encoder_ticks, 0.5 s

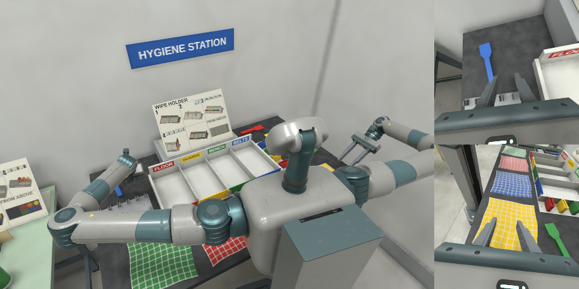R joints 70 93 -81 89 -40 93 -108, 377 -532 122, -13 76 -64, 99 17 0, 54. L joints 91 79 -98 111 -119 64 49, 619 539 92, 51 15 -85, 17 -98 -7, 44. Torso joints 664. Base. Camera -376 334 982, 78 -20 -60, -28 -96 -4
2844,3106,1123,3056,1587,3109,821,54,3081,2945,938,3314,695,2772,2604,44,664,0,0,2048

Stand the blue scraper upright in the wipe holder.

2843,3105,1121,3055,1587,3107,819,54,2999,2979,922,3239,514,2569,2748,44,666,0,0,2048
